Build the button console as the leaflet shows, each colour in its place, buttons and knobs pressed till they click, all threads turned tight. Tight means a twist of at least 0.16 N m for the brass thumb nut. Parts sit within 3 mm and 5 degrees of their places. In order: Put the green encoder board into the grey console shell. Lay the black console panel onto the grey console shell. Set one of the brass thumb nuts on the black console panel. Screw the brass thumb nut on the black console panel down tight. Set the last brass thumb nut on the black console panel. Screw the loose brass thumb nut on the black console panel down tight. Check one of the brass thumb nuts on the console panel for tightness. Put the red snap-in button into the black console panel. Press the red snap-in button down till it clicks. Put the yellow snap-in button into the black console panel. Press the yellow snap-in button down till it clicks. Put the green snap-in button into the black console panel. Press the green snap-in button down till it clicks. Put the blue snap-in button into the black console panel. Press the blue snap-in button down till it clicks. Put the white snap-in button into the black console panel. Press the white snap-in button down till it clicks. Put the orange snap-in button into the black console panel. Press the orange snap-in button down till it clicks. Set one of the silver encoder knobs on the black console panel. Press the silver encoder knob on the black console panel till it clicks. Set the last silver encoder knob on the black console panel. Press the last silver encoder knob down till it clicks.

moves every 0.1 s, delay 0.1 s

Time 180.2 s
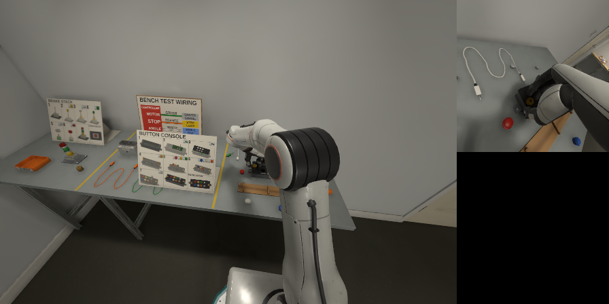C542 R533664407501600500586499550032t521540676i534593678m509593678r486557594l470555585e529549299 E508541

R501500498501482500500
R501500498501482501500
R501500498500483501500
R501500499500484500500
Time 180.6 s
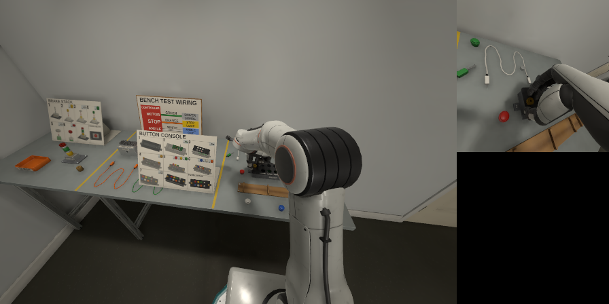C542 R533664407500600500569500572032t521540676i534593678m509593678r486557594l470555585e532545294 E508541

R501500499500487500500i500500499
R501500499500490500500
R500500499500494501500
hold
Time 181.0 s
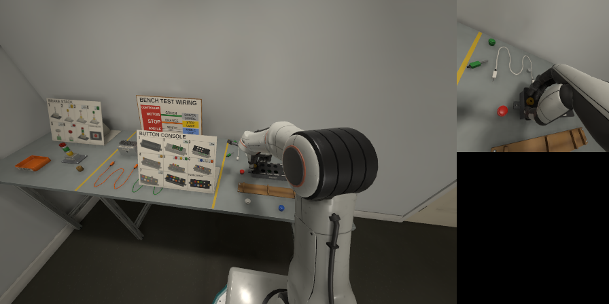C542 R533665407501600500554500584031t522540676i534593677m509593678r486557594l470555585e534543291 E508541

Rt500506499i499498500m500497499r500500498l500500498
R501500499501500500500t501512497i499494499m500494498r500500496l501500496
Rt501517496i499492498m500492497r500500496
Rt501509498i500495499m500496499r500500496l501501496
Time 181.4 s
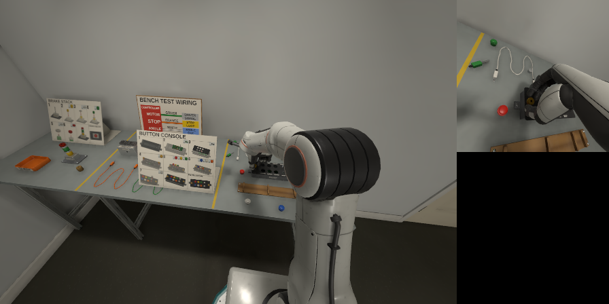C542 R533665407500600500553500585019t522548674i533589677m509588676r486557591l470555582e535543291 E508541

Rt499491503i501505502m500503502r500500503l500500503
Rt500502500i500500501m500498500r500500503l500500503
R501499499t502517495i499492498m499491497r500501499l500501500
Rt504533487i497482494m499483493r500500496l501501496
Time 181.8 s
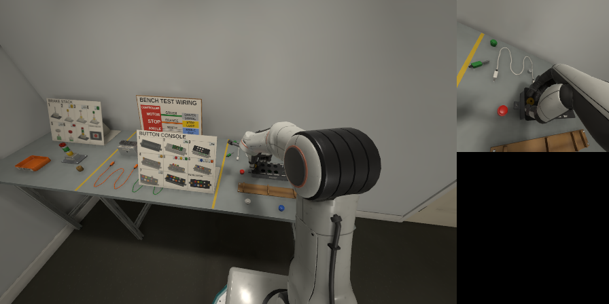C542 R533665407500600501553499585018t522548675i533589678m509587677r486557592l470555583e535543291 E508541

R501499499500504500500t503530488r500500496
R501499499499511500500m500486494r500500496l501501497
R501499499499517500500r500501496l500501497
R501499499500519500500r500501496l500501497
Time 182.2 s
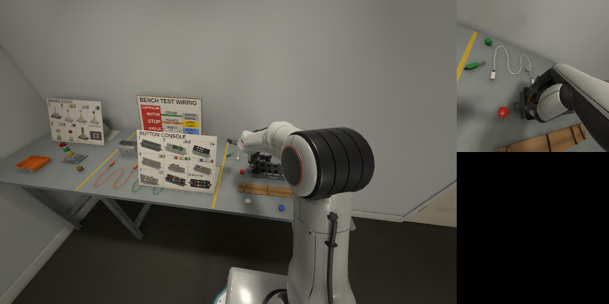C542 R533665407500600500562500578012t522551674i533585677m509584676r486557587l470557578e534544292 E508541

R501499499500520500500m499485494r499501496l500501497
R501499499500519500500
R501499498500519500500t506529488r499501497l500501497
R502499498499519500500
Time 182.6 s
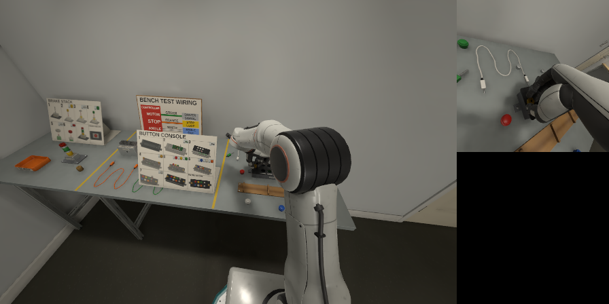C542 R533665407500600501582500557012t519551674i533584676m509585677r486558583l469558575e531547296 E508541

R501500499499519500500m499485493r500502498l500501498
R501500499500519500500
R501499499500516500500
R501499499499508500500t509529489r500502499
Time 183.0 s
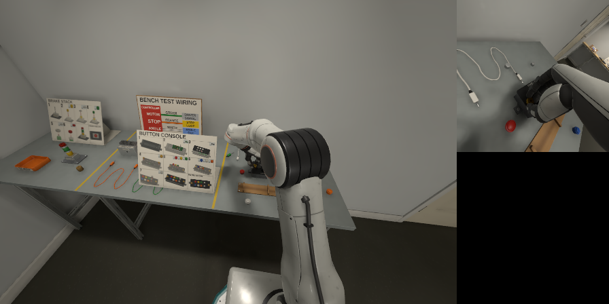C542 R533665407500600501595500531011t518552674i533585677m509582676r486560580l469560572e528551302 E508541

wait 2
Rt508524491i498489496m499490495
R501498499t503509497i499496499m500496498
Rt500499500i500501500m500501500r500499500
R502498499t500499500
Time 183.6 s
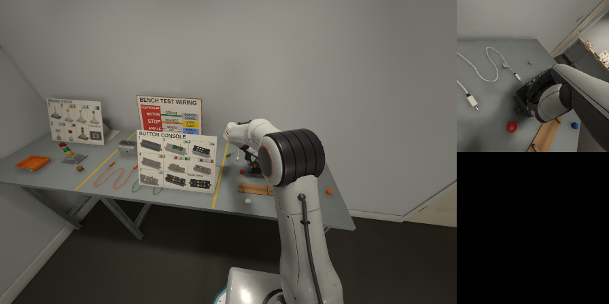C542 R533665407500600500596500528012t517551674i534585677m509584676r486561580l469560572e527553304 E508541

R502497499t500498500i500502500m500501500
R501497499t501499500i500502500m500502500
Rt501495500i500505500m500506500r500500501l500499501
Rt503492501i500506501m500506501r500498506l501498505
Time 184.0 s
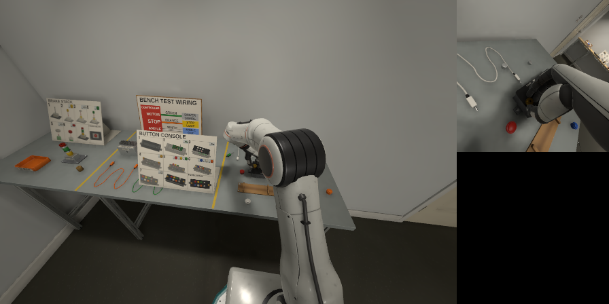C542 R533664407500600500596500527017t517548675i534588677m509586677r486560580l469559572e527552304 E508541

Ri500504501m500505501r500498505l500498504
Rt503496502i500501501m500503501r500498509l501498507
Rl500499505
Rr500499506l500500504
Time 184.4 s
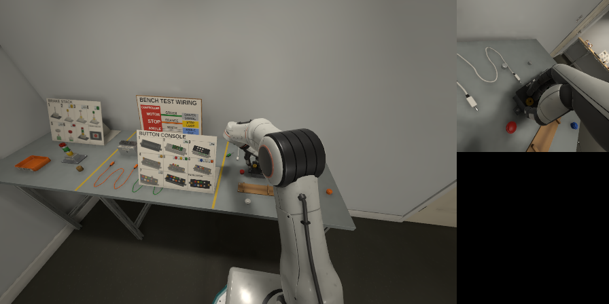C542 R533664407500600500596500527031t520540676i534593678m509592678r486558588l469556579e527552304 E508541

Rl500500502
R500499499r500500503l501500502
Rl501500502
Rl501500502
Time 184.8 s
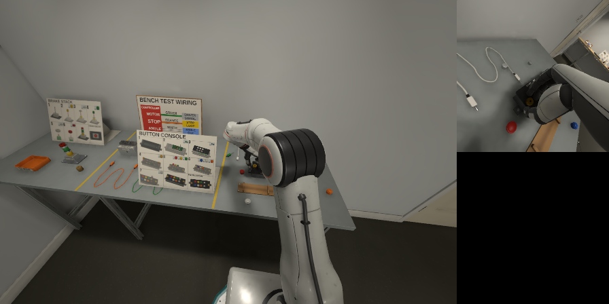C542 R533664407500600500596500527031t521540677i534592678m509592678r486557593l469556582e527552304 E508541

Rl500499501
Rl500499501
R501499499500498500500
R501499499500493500500
R501500499501488500500
R501500499501484500500
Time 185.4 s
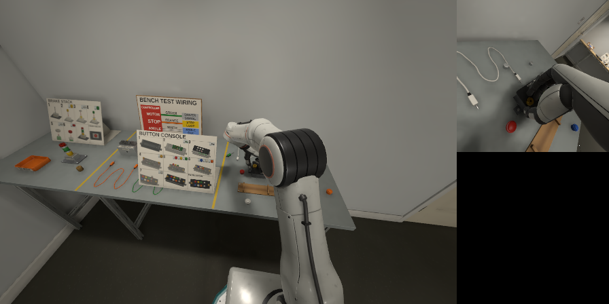C542 R533664407500600499595500532031t521540677i534592678m509592678r486557594l469555584e527552303 E508541

R501499498500482500500
R501499498500482501500
R501499499501482501500
R501499499501482500500
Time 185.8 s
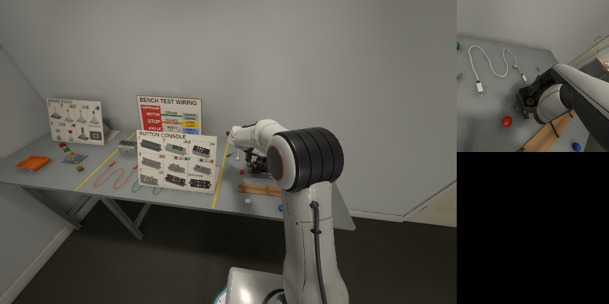C542 R533664407500600499583500556031t521540677i534592678m509592678r486557594l469555584e530547298 E508541

R501499498501482500500
R501500498500482500500
R502500498500482500500
R502500498501482501500
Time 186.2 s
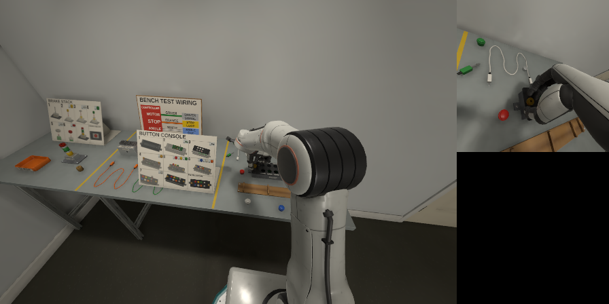C542 R533664407500600500564500577031t521540677i534592678m509592678r486557594l469555584e533544293 E508541

R501500498501482501500
R502501499501484500500
R502501499500487500500t499499499
R502501498500490500500
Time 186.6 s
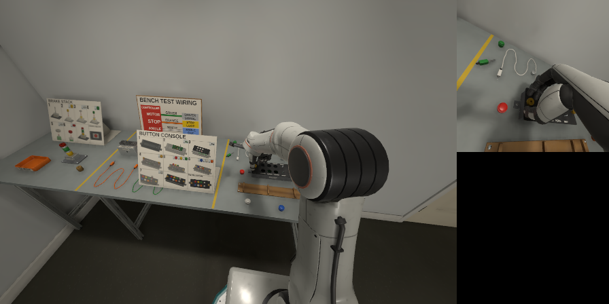C542 R533664407500600500541500591030t523541677i534592678m509592678r486557594l469555584e536542289 E508541

R501501498501494500500t498499500
Rt498499500
hold
Rt498498501
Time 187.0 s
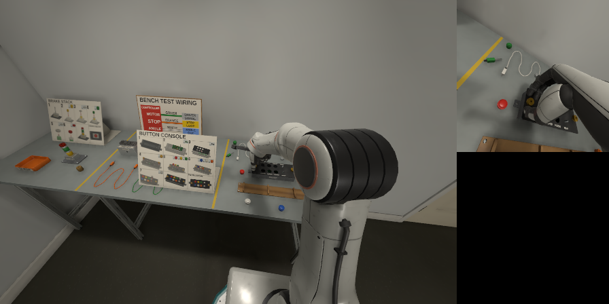C542 R533664407500600501531499595030t522541676i534592678m509592678r486557594l469555584e537542288 E508541

R502501499500500500500t497498501
hold
hold
Rt499504500i500495500m500496500
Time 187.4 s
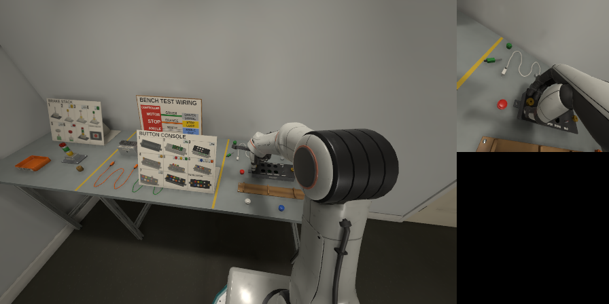C542 R533664407500600501531499595030t521541677i534592678m509592678r486557594l469555584e537542288 E508541

Rt500505500
Ri500494500m500495500
Rt500505500i500494500m500495500
Rt500505500i500494500m500495500
